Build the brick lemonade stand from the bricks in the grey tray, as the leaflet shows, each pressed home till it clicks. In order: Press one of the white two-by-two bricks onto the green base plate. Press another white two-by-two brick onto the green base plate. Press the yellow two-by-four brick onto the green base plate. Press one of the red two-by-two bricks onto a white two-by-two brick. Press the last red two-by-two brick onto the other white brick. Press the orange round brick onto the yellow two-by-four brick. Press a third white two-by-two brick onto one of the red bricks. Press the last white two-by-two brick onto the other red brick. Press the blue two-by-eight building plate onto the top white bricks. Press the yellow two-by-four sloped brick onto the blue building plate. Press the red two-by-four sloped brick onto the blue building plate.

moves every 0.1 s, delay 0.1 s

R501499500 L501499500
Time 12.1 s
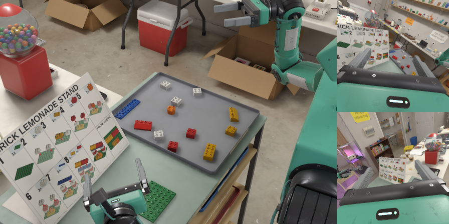C540 R540637523402508483485514598110e618714569 L472674406479507597595479522110e536720293

R501500500
R498501499500499499500
R494503497500499498500
R489506495500498496500
R484510492500497495500e495496501
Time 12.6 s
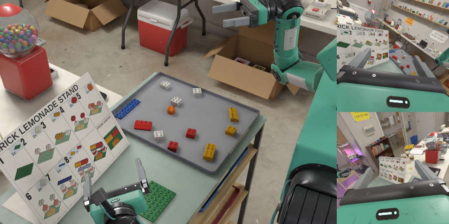C540 R538638522402510482484514598110e616714569 L472674406479507597595479522110e535720293

R479514491500496493500e494494502
R474518489500495492500e492493501
R471522487500495490500e490492502
R468527485500495489500e490490502
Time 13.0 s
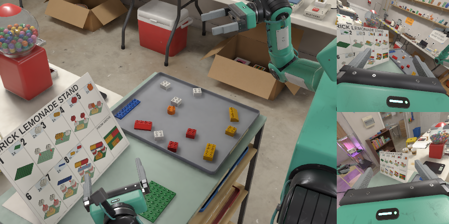C540 R528645518405520476479516597110e613711569 L472674406479507597595479522110e535720293

R467532484501495487500e488489502
R466538483502495486500e487488502
R466544483503496485500e487487502
R467550484503496485500e489487502
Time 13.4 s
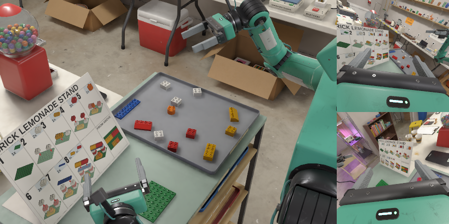C540 R515657512411535471476518595110e609707570 L472674406479507597595479522110e536720293

R469554486504497484500e488485502
R473558489505498484500e489486502
R476560492506499484500e487483501
R481563496507499484500e489484501
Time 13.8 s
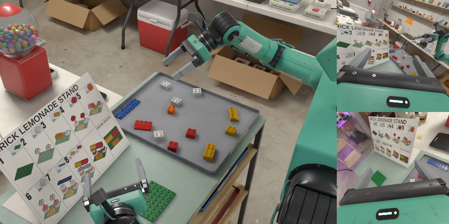C540 R502680506423556470477519595110e604701571 L472674406479507597595479522110e536720293

R485564500507500484500e489483501
R490563505507501485500e491485501
R494560510508501486500e492486501 L502499500
R498556513508501487500e493487501
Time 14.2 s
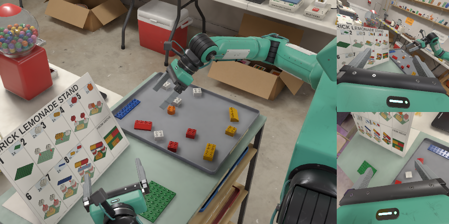C540 R494710507440577478481513597110e600693572 L472674406479507597595479522110e536720293

R500550515508501489500e494487501
R503545516507502490500e494489500
R504538516507502492500e495490500
R505531515506502493500e496492500
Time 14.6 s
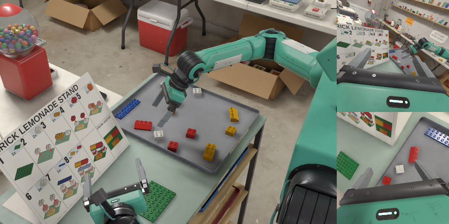C540 R494730513452587488484506599110e598688572 L472674406479507597595479522110e536720293

R505524513505501494500e497495500
R504516510503501496500e498496500
R503510506502501498500e498497500
hold
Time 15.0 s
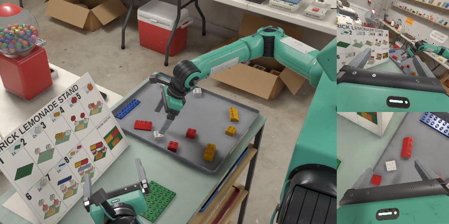C540 R496739518459591493486501599110e597687572 L472674406479507597595479522110e536720293

R501500501
hold
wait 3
R502499500
R502498500
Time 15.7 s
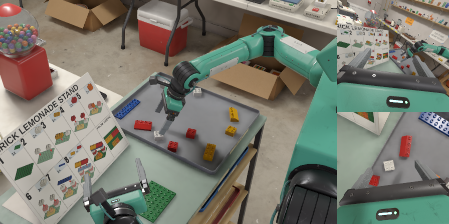C540 R496741519459591494487500599110e597686572 L472674406479507597595479522110e536720293

R502498500
hold
hold
R499504495500499500476
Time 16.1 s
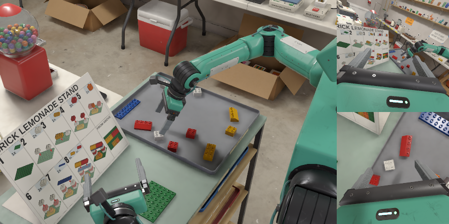C540 R496740518459591494487500599110e597686572 L472674406479507597595479522110e536720293

R497509489500499500460
R497515489500499500460
R498519492500499500468
R500519497
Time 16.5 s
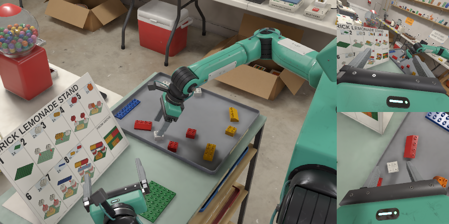C540 R495745515459591494485500599058e595688571 L472674406479507597595479522110e536720293

R501516499
R501512500
R501509500
hold
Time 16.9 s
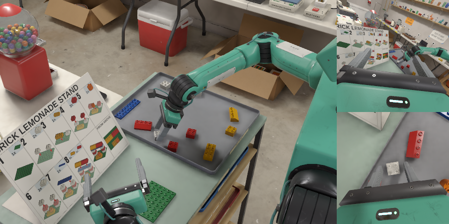C540 R494751514459591494485500599055e594692570 L472674406479507597595479522110e536720293

hold
hold
R502499500500500500460 L509499495
R501497500500500500460 L518499489
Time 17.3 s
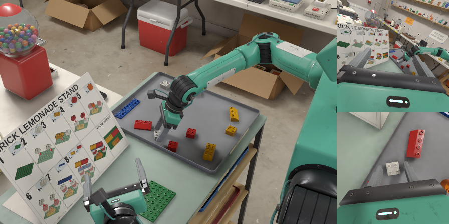C540 R494752514459591494485500599053e594692570 L473674405479507597595479522110e537720293

R502488498500500500460 L527500483
R502478493500499500469 L533500480
R504473479500495500500 L538500477
R505474464500491500500e485490495 L542499474
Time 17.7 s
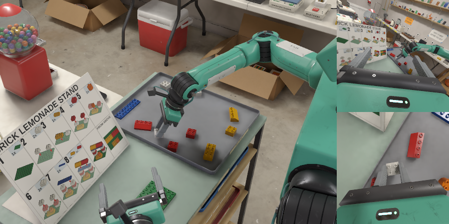C540 R495745511460591493482500598030e593690570 L486674397478506597595479522110e550729293

R508481451500487500500e479492491 L542500474
R508489444500484500500 L540500475
R509497441500481500500 L535500479
R509499440500480500500 L530499482
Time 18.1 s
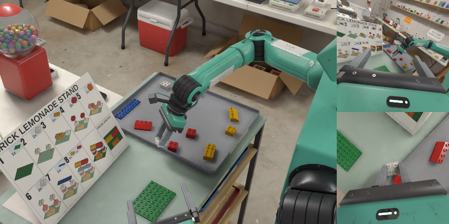C540 R497740488462591484461500592030e583688565 L501674386478506597595479523110e566738297

R509500441499480500500 L524499486
R510500441499480500500 L518499489
R510500441500480501500e470502475 L511499495
R510500441500481501500e469501472
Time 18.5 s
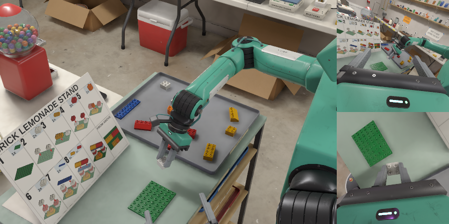C540 R501740464468591474436500577030e570690555 L508674381479506597595479522110e573741300

R509500443500482500500e469502469
R509502447499484500500e473506469
R508504454499488500500e477506471
R507505464499491500500
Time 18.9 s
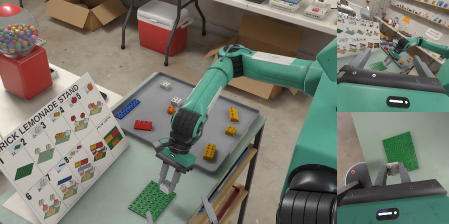C540 R503741444475591468422500562030e561691546 L508674381479506598595479522110e573741300

R505507476500495500500
R503509486500497500500
R502507493
hold
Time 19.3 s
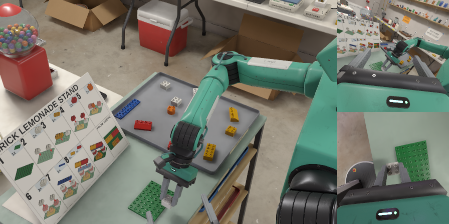C540 R504745434477591466417500556030e555694538 L508674381479506598595479522110e573741300

hold
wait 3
R501499501 L502498500
hold
hold
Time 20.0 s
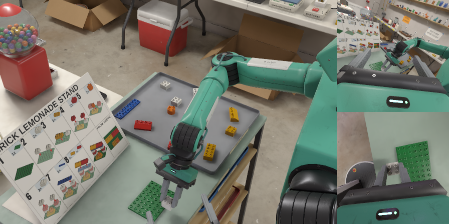C540 R504745434477591466417500556030e555694538 L509674381479506598595479522110e573741300

hold
R497502494
R493505487500498500500
R492506484
R494504487
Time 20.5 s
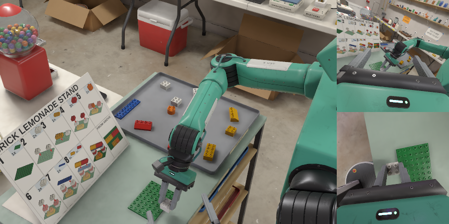C540 R503746432478591466417500556030e553695535 L509674381479506598595479522110e573741300

R497502493
hold
hold
hold
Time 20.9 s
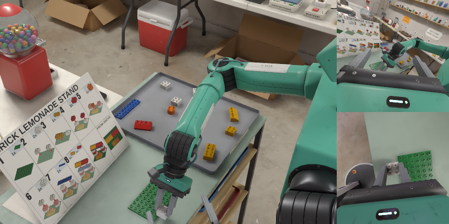C540 R500748428478591466416500555030e551696532 L509674381479506598595479522110e573741300

R501501500500499500500 L502499500
R501504500
R501505500
R501503500
